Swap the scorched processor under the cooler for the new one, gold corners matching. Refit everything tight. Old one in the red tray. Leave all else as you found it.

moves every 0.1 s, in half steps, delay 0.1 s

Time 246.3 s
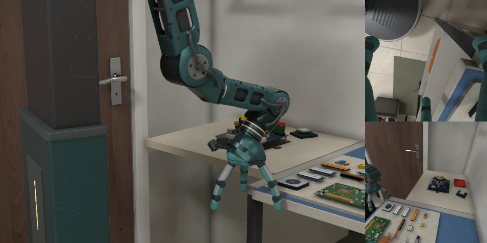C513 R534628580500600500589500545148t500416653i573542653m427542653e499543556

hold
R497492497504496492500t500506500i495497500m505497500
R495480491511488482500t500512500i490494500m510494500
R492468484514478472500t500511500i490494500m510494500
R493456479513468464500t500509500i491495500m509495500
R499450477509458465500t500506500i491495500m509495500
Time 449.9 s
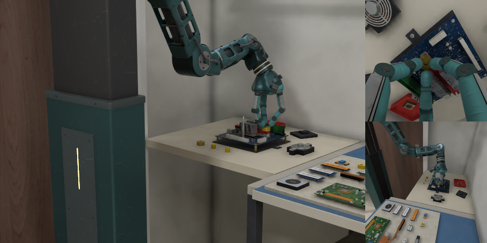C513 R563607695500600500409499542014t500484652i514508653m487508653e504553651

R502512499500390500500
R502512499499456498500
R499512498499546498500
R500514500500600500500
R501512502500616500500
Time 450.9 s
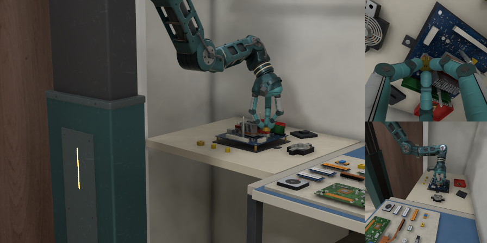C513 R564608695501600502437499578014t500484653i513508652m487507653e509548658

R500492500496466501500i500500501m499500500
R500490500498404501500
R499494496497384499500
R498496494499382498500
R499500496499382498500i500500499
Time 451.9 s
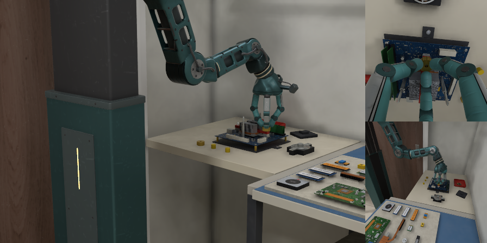C513 R564608695500600500406500465014t500485652i513508652m486508652e500557644

R498512501499616503500
R501512502499622503500m501500500
R501512502498622501500
R501510502498620501500
R501508502498620501500i500500502
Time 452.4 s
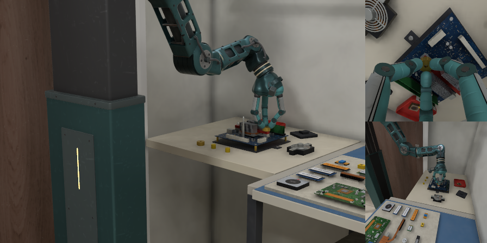C513 R564608695500600501413499549014t500485652i513508652m487508652e507551655

R500502500497576499500m501500501
R502494499497484499500
R500492500497414499500
R499494496497388499500
R499496496497384499500i500500499m500500499
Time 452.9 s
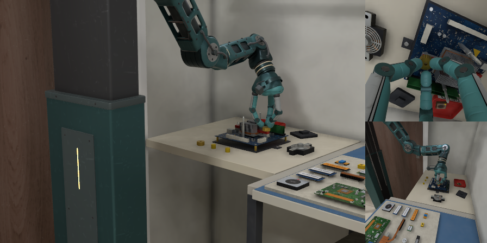C513 R564607696500600501434499575014t500484652i513508654m487508653e509549658

R501498496499382498500
R501502497500382500500
R500510500500386500500
R503514501499422498500
R502512499499508498500
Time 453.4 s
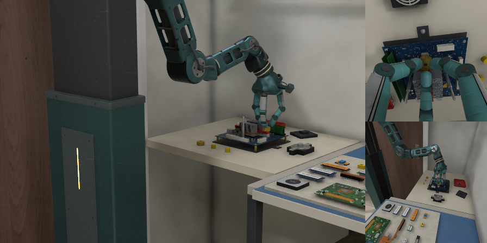C513 R563607695499600500401499486014t500484652i513508653m487507652e500556645

R499512498500582500500
R500512500500614500500
R500512500500620500500t500501500m500500501
R500512500498622501500
R500510500498622501500
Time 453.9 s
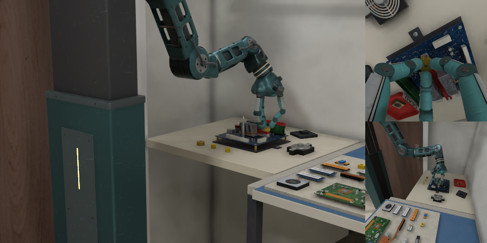C513 R564608695500600501406499535014t500484652i514508652m487507652e504553651

R500508500498622501500
R502504499496592501500
R502496499496502501500
R499490498498422501500m499501501
R497492497497390499500t500501500i499499500
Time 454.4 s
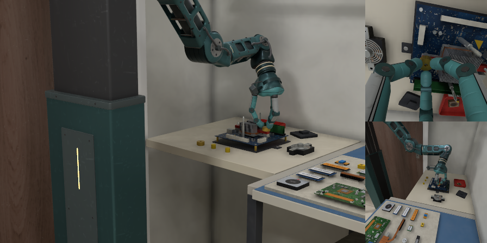C513 R564608695500600501454499589014t500484653i514508653m487507653e512546661

R499496496497384499500
R499498498499382498500
R501502497499382498500t500499500
R501510497499384498500
R502512499499410498500
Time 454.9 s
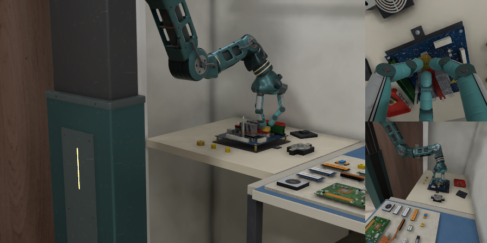C513 R563607695499600500400499501013t500485653i513507653m487508653e501555648

R502512499502492499500
R499514498501570502500m500500499
R498514501501608502500i501500500
R501512502498620501500m501499499
R501510502498622501500
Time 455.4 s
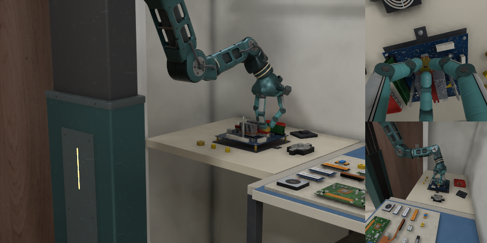C513 R564608695500600501400500509014t500484652i513507652m486508652e502555648

R501510502498622501500t500501500
R501508502498622501500i501500501
R500504500498604501500
R500496500497522499500i500500501
R500490500496434499500i500500501m501499501
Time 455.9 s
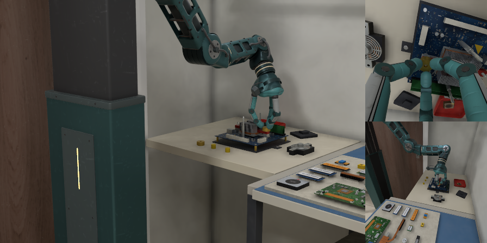C513 R564608695500600502460498591015t500484652i514508652m487508652e513545662

R499490498498392501500m500500501
R499494496498384501500
R499498496499384498500
R501500497499392498500t500499500i499500499
R502500499499432498500
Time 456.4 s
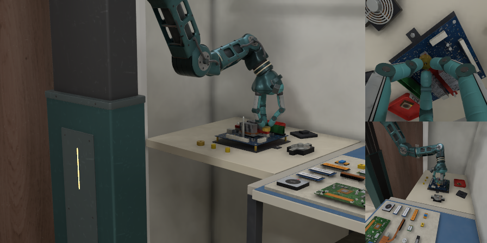C513 R563607695499600500404499527014t500485652i514508653m487508653e503554651

R502500499499476498500
hold
hold
R500508500500454500500
R500514500500416500500
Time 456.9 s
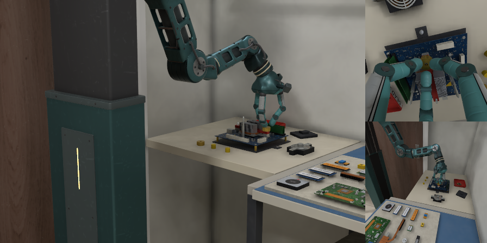C513 R564607695500600500400500497014t500484652i513508652m487508653e501556647

R501512497500474500500
R499512498502560499500
R500512500501604502500i501500501
R501512502501618502500t500501500
R501512502498620501500
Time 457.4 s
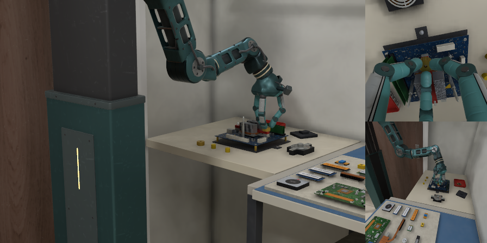C513 R564608695500600501400500505014t500484652i513507652m487508653e502555648

R500510500498620501500
R500508500498622501500
R500506500498616501500i501500501
R500498500498542501500
R500492500498448501500i500500501
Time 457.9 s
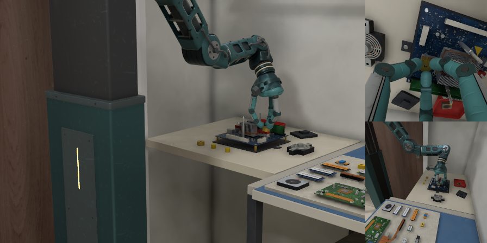C513 R564608695500600502459499591014t500484652i513508652m487508653e513545661

R500490500497396499500m500500499
R499494496497384499500
R499498496499382498500i499500499
R499500498500382500500
R501506497500384500500
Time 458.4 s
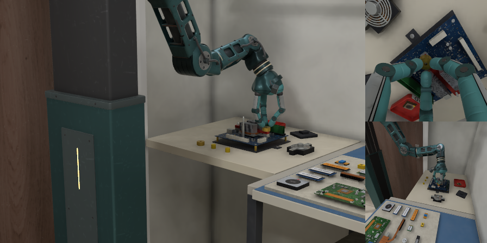C513 R564607695500600500405500531014t500485652i513508653m487508652e504553651

R502512499499390498500m500500501
R502512499501454497500
R500512500502542499500
R498514501501594502500t500499500
R498512501499614503500
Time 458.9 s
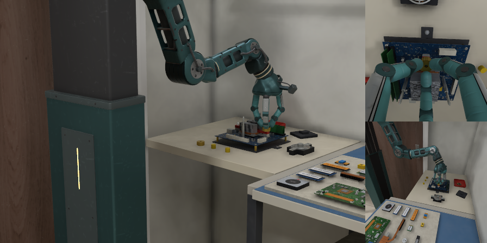C513 R564608695500600501402500479013t500485652i513507652m486508653e500556645

R500512500498620501500i501500501
R500512500498622501500
R500510500498622501500i501500502
R500508500498622501500
R502502499496568501500t500500501
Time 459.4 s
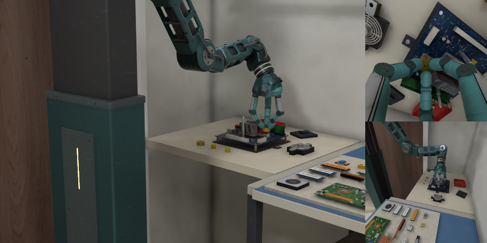C513 R564609695500600502435499576014t500484652i513508652m487507652e509548658

R502494499496474501500
R499490498497408499500
R497494497499386498500t500501500
R499496496499382498500i500500499
R501498496499382498500i499500499
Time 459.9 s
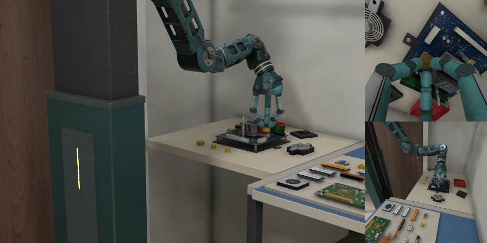C513 R564607696499600501418499557014t500484653i514508654m487508653e506551655

R501504497499384498500
R502512499499386498500
R502514499499428498500
R500510500500516500500
R500514500501584502500
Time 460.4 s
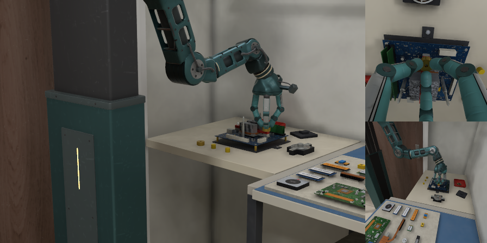C513 R564608695500600500405500467014t500485653i513508652m487508653e500557644

R500512500500612500500t500499499
R500512500498618501500
R500512500498620501500t500499500
R500510500498622501500
R500508500498622501500
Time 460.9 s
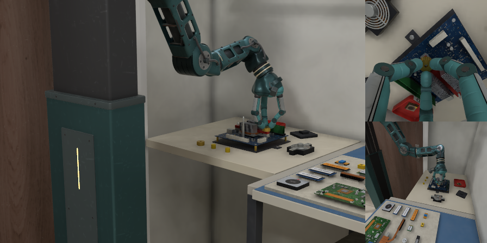C513 R564609695500600501416499554014t500485652i513508652m487508653e506551654

R502502499498592501500i500500501
R500496500498504501500
R499490498498424501500m500500499
R499492496497390499500
R499494496497382499500
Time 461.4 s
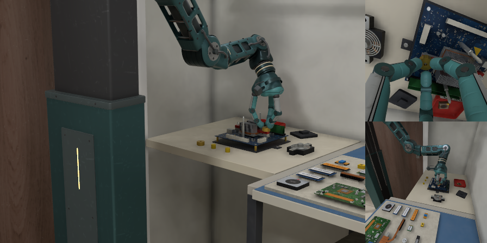C513 R564608696499600502437498578014t500484652i514508653m487508653e510548659

R499498498499382498500m500500501
R501502497499384498500m500500501
R501510497499384498500t500501500
R502514499499408498500
R502512499499488498500
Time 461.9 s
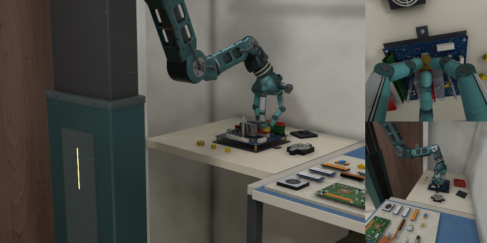C513 R564608695499600500402499480014t500484652i513508653m487508653e500556645

R500512500500568500500
R498514501501606502500
R500512500501618502500
R500512500500620500500
R501512502498622501500
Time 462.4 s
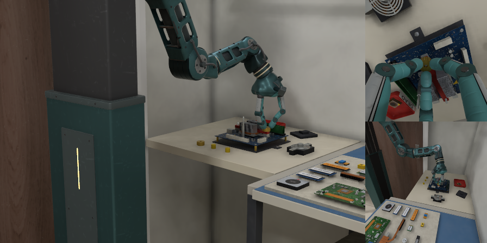C513 R564608695500600501402500518014t500485652i513508652m487508653e503554651

R501510502498622501500t500499500
R501506502498612501500
R500498500496532501500
R499490498496440501500
R499490498497394499500
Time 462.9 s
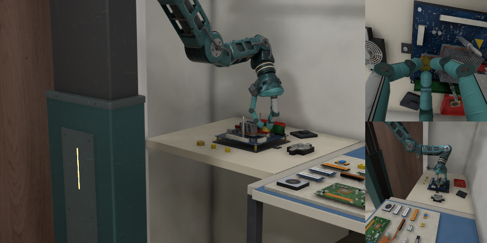C513 R564609695500600502458499591015t500484652i514508653m487508653e513545661

R499494496499384498500
R499498496499384498500
R501500497499384498500t500501500
R502508499499384498500
R502512499499392498500
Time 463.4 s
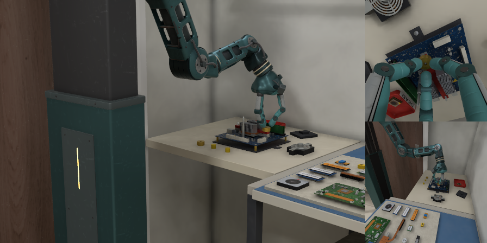C513 R563607695499600500400499508014t500484652i513508653m487508653e502555648

R501512497499462498500
R499512498500548500500
R498514501501598502500
R501514502501616502500
R501512502498622501500
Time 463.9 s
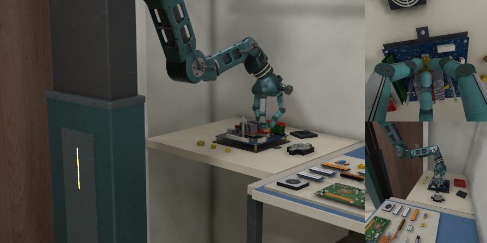C513 R564608695500600501400500500013t500485652i513507652m487508653e501555647

R501512502498622501500
R501510502498622501500
R500508500498620501500
R500502500497560499500
R500494500496464499500
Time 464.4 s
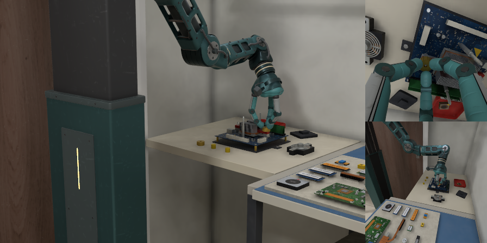C513 R564609695500600502456498590013t500485652i513507652m487507652e512545661

R500492500497404499500i501500501
R499494496497384499500
R499496496497382499500
R501498497499382498500i499500499
R502500499499414498500
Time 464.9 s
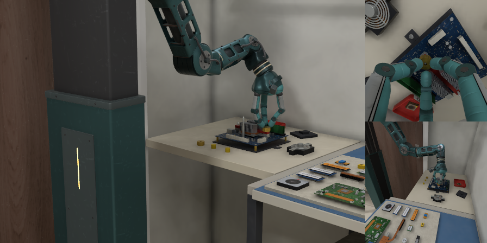C513 R563607695499600500407499536014t500485652i514508653m487508653e504553652

R502500499499462498500
hold
hold
R499502498500492500500
R499508498501452502500
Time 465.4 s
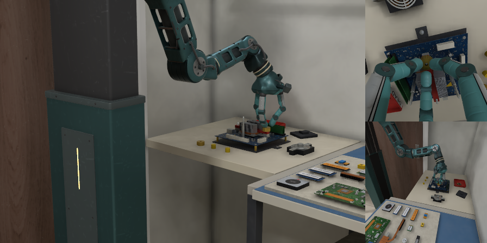C513 R564607695500600500400500497013t500485652i513507652m487508653e501556647

R500512500500422500500
R500512500500476500500
R499512498500556500500
R499514498500600500500
R500512500500616500500i501500501
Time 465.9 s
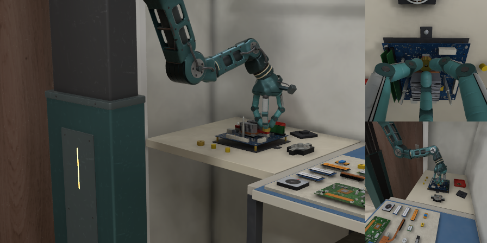C513 R564608695500600500403500475013t500485652i513507652m487508653e500556645

R500512500498620501500
R500512500498622501500i501501502
R500510500498622501500
R500508500498618501500
R500502500498550501500
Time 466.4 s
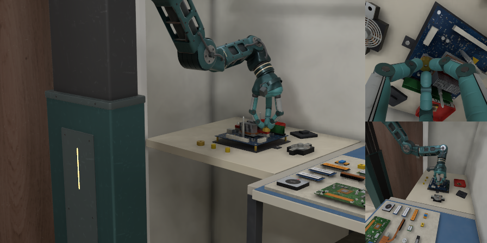C513 R564609695500600501439499579013t500485652i513507652m487508652e510548659

R500494500497456499500i502501502
R500492500497400499500
R499494498497384499500
R499496496499382498500i500500499
R499500496499382498500i499500499
